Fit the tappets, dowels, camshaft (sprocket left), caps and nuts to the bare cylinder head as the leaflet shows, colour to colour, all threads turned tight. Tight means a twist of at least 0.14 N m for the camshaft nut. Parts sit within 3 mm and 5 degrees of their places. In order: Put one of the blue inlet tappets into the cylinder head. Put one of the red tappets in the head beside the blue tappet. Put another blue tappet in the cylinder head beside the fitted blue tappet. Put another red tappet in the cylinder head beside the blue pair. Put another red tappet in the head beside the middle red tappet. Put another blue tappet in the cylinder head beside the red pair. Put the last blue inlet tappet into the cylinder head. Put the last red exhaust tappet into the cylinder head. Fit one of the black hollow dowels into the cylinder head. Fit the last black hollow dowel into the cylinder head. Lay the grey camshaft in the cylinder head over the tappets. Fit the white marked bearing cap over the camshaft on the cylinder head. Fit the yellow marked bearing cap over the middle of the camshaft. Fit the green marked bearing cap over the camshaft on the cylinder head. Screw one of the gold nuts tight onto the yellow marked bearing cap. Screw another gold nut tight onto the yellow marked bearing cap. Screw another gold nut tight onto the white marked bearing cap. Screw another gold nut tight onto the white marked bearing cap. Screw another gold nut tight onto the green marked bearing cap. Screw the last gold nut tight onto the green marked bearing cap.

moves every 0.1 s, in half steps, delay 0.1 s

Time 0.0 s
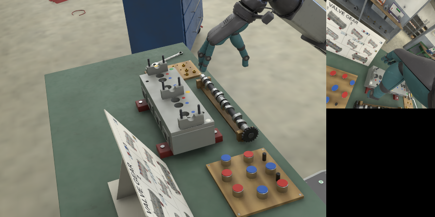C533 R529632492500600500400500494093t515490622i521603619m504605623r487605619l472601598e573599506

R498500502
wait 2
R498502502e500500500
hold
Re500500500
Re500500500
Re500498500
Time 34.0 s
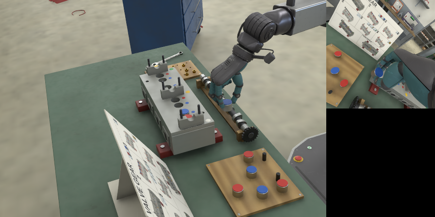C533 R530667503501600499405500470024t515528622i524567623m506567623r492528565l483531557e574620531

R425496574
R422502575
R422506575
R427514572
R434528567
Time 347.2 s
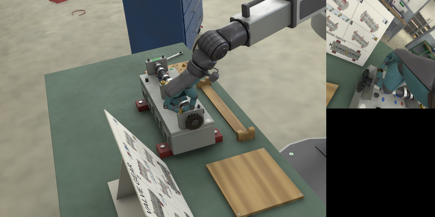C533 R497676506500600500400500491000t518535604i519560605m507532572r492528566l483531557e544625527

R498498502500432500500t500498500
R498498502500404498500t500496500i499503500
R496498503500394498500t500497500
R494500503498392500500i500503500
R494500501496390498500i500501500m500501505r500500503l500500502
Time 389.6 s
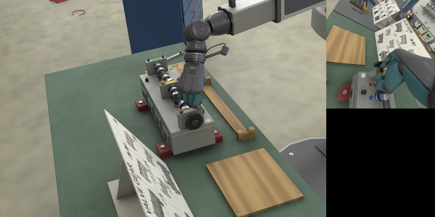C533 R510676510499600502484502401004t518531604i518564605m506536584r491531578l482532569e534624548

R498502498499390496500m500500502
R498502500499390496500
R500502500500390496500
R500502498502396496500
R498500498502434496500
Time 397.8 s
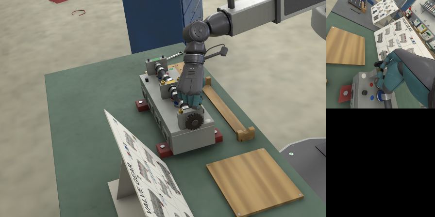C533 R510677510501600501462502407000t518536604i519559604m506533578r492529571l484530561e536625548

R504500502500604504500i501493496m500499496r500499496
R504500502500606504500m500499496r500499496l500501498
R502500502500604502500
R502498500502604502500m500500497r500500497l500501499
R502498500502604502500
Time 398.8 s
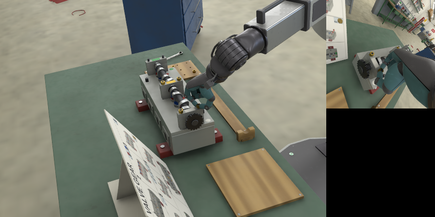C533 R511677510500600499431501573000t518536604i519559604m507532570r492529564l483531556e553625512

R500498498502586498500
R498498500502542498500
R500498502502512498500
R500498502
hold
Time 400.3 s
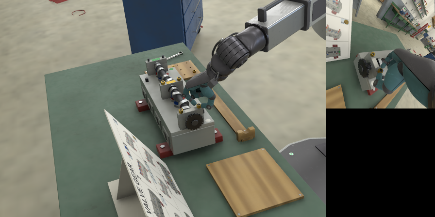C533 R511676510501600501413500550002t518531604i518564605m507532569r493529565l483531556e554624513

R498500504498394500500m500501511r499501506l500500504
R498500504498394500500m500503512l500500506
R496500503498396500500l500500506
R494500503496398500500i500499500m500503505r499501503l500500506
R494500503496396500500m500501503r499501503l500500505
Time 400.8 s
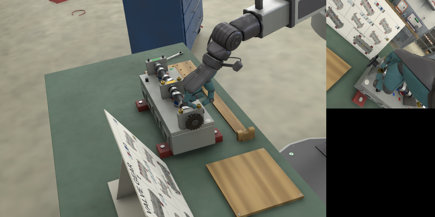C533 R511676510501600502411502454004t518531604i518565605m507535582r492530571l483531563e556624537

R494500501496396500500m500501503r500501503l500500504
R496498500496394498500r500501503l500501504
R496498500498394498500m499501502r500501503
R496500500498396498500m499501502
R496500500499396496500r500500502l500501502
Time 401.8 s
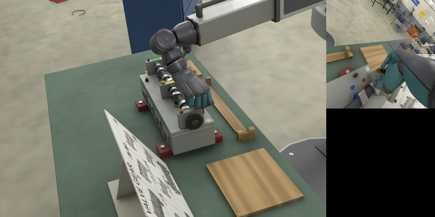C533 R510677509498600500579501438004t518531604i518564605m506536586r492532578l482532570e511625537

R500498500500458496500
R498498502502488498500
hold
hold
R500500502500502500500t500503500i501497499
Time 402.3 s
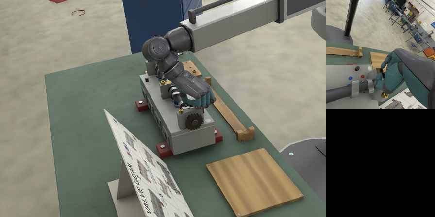C533 R510676509499600500593500463004t518531604i518564605m506536587r492532578l482532570e506625527

R498500504500504500500t500505500i501495499
R498500504500508500500
R498500502500520500500t500503500i500495499
R498500502500552500500t500499499i500499499r500500499
R498500504500586500500t500501498i500497498m500499498r500499497l501500499
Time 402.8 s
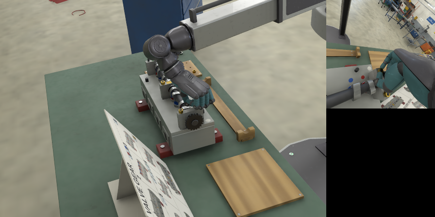C533 R510677509499600501587501451000t517535604i519560605m506536586r492532578l482532570e506625529

R499500506498602500500t500504497i501494497m500498496r500499496l502499496
R497500506498606502500t501505497i501494497m500498496r500499496
R500500504498604502500t501506498i501493497m500498496r500499496l502499496
R500500504498604502500m500498496r500499496l501499496
R501500504500606502500m500499496r500499496l501499496
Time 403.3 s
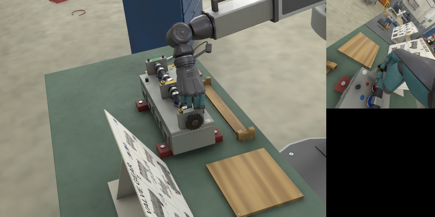C533 R510677509500600501509501400000t518535603i519559604m506534582r492530574l483531565e523625546

R501500504500604502500i501493496m500499496r500499496l501500496
R501500504500604502500m501499496r500499496l501500497
R501500504500604504500m501499496r500499496l501500497
R504500502500604504500m500499496r500499496l500500498
R504500502500604502500m500499496r500499496
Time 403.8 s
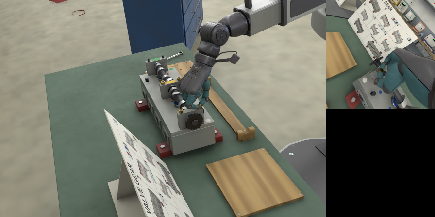C533 R510677510501600500421501438000t518536604i519559604m507532576r492529569l484530559e549625544

R502498502502604502500
R502498500502602502500m500500497r500500497l500501499
R502500500502604502500
R502500500504606502500
R500498498504606502500m500501498r500501497
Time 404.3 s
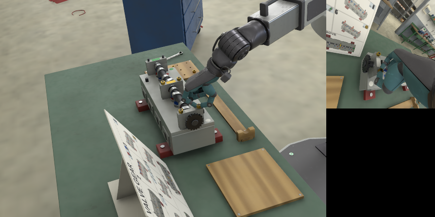C533 R511677510501600499406502533000t518536604i519559604m507532571r492528565l483531557e557625524

R500498498502604500500
R500500500502604498500
R500500498502596498500
R500498498502562498500
hold
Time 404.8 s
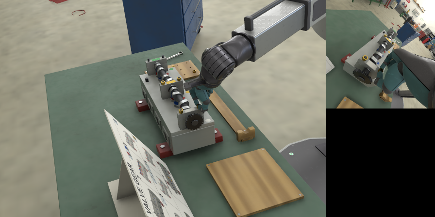C533 R511677509500600499470501595000t518536604i519559604m507533570r492529564l483531557e543625503

hold
R500498502502500500500
hold
hold
R498498500500498500500t500504498i501495497
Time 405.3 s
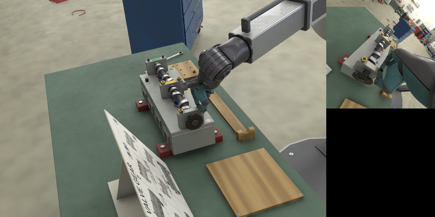C533 R512677509500600500474500596000t518536604i519559604m507533570r492529564l483531557e541625501

R498498500500496500500t500501499i500498499r500500499
R500496502500492500500t500499500i500501500r499500500l499500500
R500496502500482498500r499500500l499500500
R498496502500446498500t500499500r500500499l501500500
R498496504500412500500t500498500i500501500r501500500l501500500
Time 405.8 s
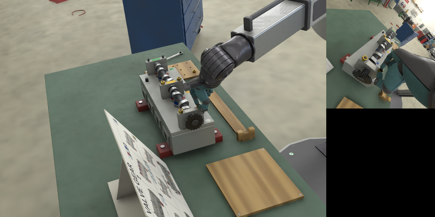C533 R511676509501600500461500592000t518535604i518561605m507533570r492529564l482531556e542625502

R499498506500396500500t500496500i499502500
R498498504498392500500t500497500i499503500
R498500504498392502500
R498500504498392502500i500501500m500500505r499500503l500500503
R498500504498394500500m500502509r499501507l500499506
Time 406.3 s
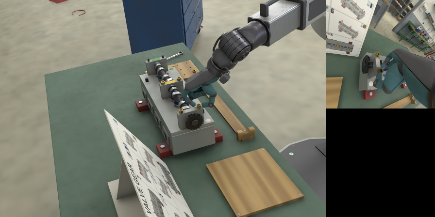C533 R511676510501600501402501517002t518531604i518564605m507533570r493529564l483531556e557624522

R496500503498394500500r499500505l500501509
R496500503498394500500m499501506l500500505
R496500503496394500500m499501503r500500505l500500505
R494500501496394500500m500501503l500501506
R494500501496394500500m500501503l500502506
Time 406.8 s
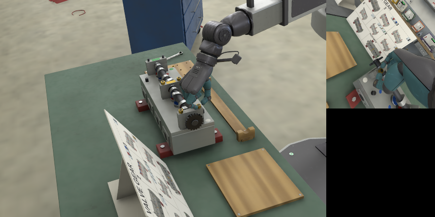C533 R511676510500600502433502426003t518531604i518565605m506534580r492529573l482530565e550624543

R496500501496392498500m500501503r499501503
R496502500498392498500m500501503
R496502500498392498500m500501503r499501502
R496502500499400496500m500501503r500501501l501500501
R496500500500438496500
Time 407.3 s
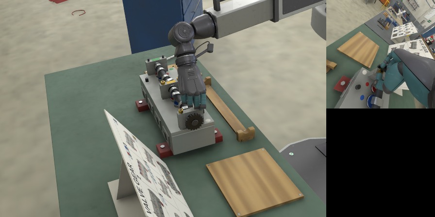C533 R510676509498600500528501404004t518531604i518564605m507536584r491531577l481532570e525625546

Rm500501502
R500500502
R500500502498500498500
hold
hold
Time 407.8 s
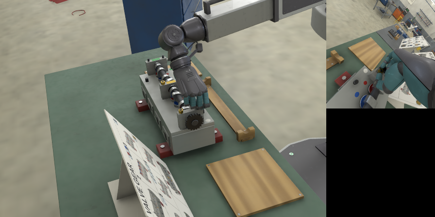C533 R510677509500600500545500411004t518531604i518564605m507537586r491531578l482532570e517625543

R498500502500502500500t499502500i500498500
R498500502500504500500t500505500i501495499
R498500502500508500500t500505500
R498500502500518500500i501495499
R500500504500554500500t500497500i500499500
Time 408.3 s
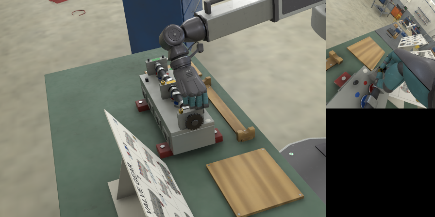C533 R510677509500600500540500408000t518535604i519561605m507537586r491531578l482532570e518625543

R500500504500588500500t500500498i500498498m500499500r500500499
R500500504500604500500t501503497i501496497m500498496r500499496l501500497
R500500504500608502500t501506497i501494496l502499496
R501498504500608502500m500498496r500499496
R501498504500606502500t500505498i501493497m500498496r500499496l502499496
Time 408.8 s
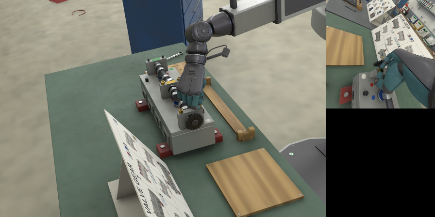C533 R510677510501600501456501410000t518535603i519559604m507535583r492530575l483531567e538625548

R501498504500606504500m500498496r500499496l501499496
R502498502500606504500m500499496r500499496l501499496
R502498500502608502500m500499496r500499496l501500496
R502498500502608502500m500499496r500499496l501500497
R502498500502606502500m500499496r500499496l501500497
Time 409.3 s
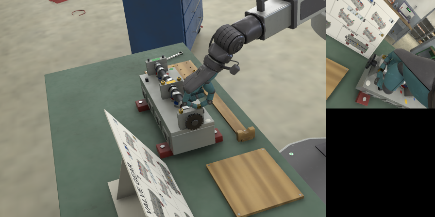C533 R511677510502600500401502490000t518536604i519559604m507533577r492529570l484530561e556625534

R500498500502608502500m500499496r500499496l500500498
R500498500502608502500
R500498500502608500500m500500497r500500497l500501499
R500500498502608498500
R498500498504598499500
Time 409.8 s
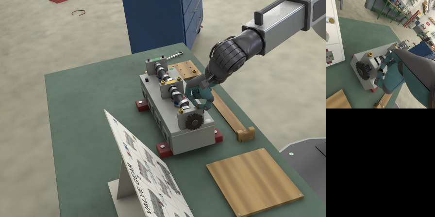C533 R511677510500600498440501580000t518536604i519559604m507532572r492528566l483530558e551625510

R498498500502562498500m500501498r500501497
R498498500502522498500
hold
hold
R500498502500496500500t500502499i500496498r500500499
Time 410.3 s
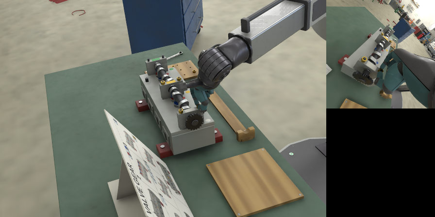C533 R511677509500600500474500596000t518536604i519559604m507533570r492529564l483531557e541625501

R500496502500492500500t501500500i500500499r500500501
R498496502500486500500t500499500i500501500r500500501
R498496502500476500500r499500500
R500496502500442500500t499499499i500501500r500500499
R500498504500408500500t500498500
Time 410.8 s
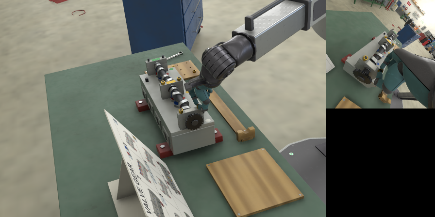C533 R511676509500600500457500590000t518535604i519561605m507533570r492529565l483531557e543625503

R500498504500394500500t500497500i500503501
R498498504500390500500i500503500
R498500504498390500500i500502500
R498500504498390500500m500501508r499501504l500500502
R496500503498390500500m500501511r499501506l499500509
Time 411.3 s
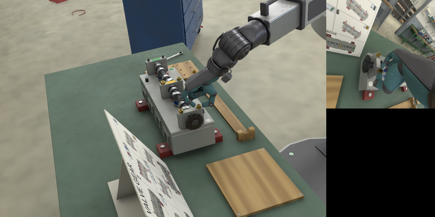C533 R511676510501600501401501511002t518532604i519564605m507533570r493529565l483531557e557624523

R496500503498392500500m500502511l499500506
R496498503496394500500m499503508l500500507
R494498503496400500500m499502506r500501503l501500505
R494502501496422500500m500502505r500501503
R496504501496450500500i499500500m500501502r500501503
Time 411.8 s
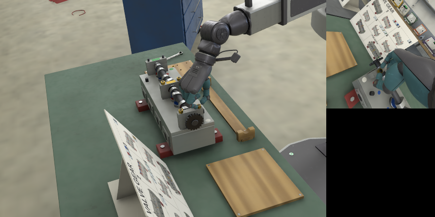C533 R510676510500600502435501424003t518531604i519564605m506536584r492530574l482530566e549624544

R498504502496474500500m500501502r499501503l500501502
R498502502498492498500m500500501
Rr500500502l500501502
Rr500500501l500501502
Rt500502500i500499500l500501502
R498500502500502500500t500505500i501495499
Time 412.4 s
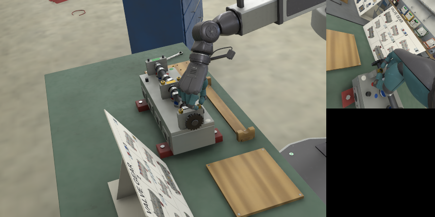C533 R510676510500600500449500414004t518531604i518564605m506536587r491531578l482532570e543625547

R500500502500504500500
R500500502500508500500i501495499
R498500502500516500500t500499500i500499500
R500500502500546500500t500500498i500497498m500500499r500500498l501500499
R502500502500580500500t501503497i501495497m500498496r500499496l501500497
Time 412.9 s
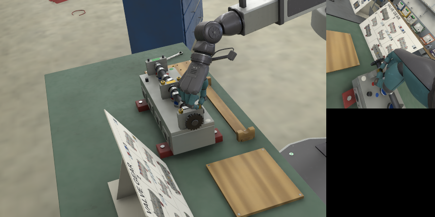C533 R510677510500600501439501421000t518535604i519561605m506536587r491531578l482532570e545625547

R502500500500596500500t501505497i501494496l502499496
R502500500500600502500t501504498i501494497m500498496r500499496l502499496
R502498500502600502500t500505498i501493497m500498496r500499496l502500496
R502498500502600502500m500498496r500499496l501500496
R500500500502600502500m500499496r500499496l501499496
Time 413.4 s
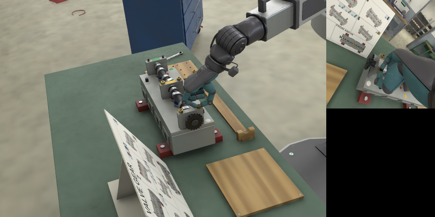C533 R511677510501600500400501500000t518536603i519560604m507533581r492530573l483531564e557625532

R500500500502602502500m500499496r500499496l501499496
R500500500502600500500m500499496r500499496l501500496
R500500498502596500500m500499496r500499496
R498500500502562500500m500499496r500499496
R498500500502524498500m500500496r500500496l500501498
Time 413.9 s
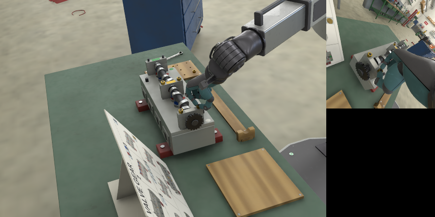C533 R511677510499600499438500579000t517536604i519559604m507532575r492529568l484531558e551625509

hold
hold
R498500502500496500500t501504498i501495497m500500498r500500498
R498498502500494500500t500502499i500498499m500500499r500500499
R498498502500492500500t500499500i500501500m500500501r500500501
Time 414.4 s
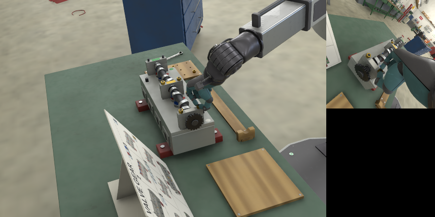C533 R511677510500600500441500581000t518536604i519559604m507532571r492529565l483531556e549625507

R498498502500486500500
R498498502500470500500t500499500i500501500
R498498502500454498500t500499500i500501500
R500498504500448500500t500497500i500503501
R498498504500442500500t500496500
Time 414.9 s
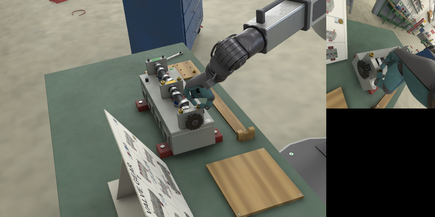C533 R511676510501600500421500561000t518534604i519561605m507532573r492529566l484531556e553625512

R498500504500424500500t500498500i499502500m500501505r500500503l499500502
R496500503498404500500m500502509r500500505l499500508
R496500503498394500500m500503509r499502509l499500510
R496500503498392500500m500501503r499502508
R496500501498392500500m500501503l499501504
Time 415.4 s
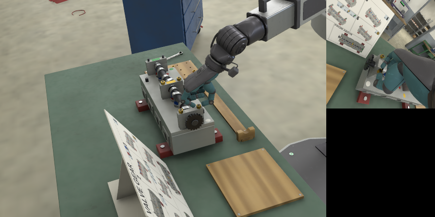C533 R511676510501600502402501482002t518532604i518564605m507534581r491530574l482531564e557624531

R494498501498394500500m499501504r500501503l500500504
R494498501496392498500l500501504
R494500501496396498500
R494500501496424500500m500501502l500501502
R496504501496452498500
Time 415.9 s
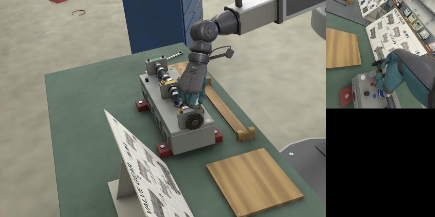C533 R510676510499600501460501408003t518532604i518564605m506535585r491531578l482532570e542624547

R500504500498476498500m500501502
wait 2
R498500502
Rt500502500i500498500
R498500502500502498500t500505500i501495499
R498500502500504498500
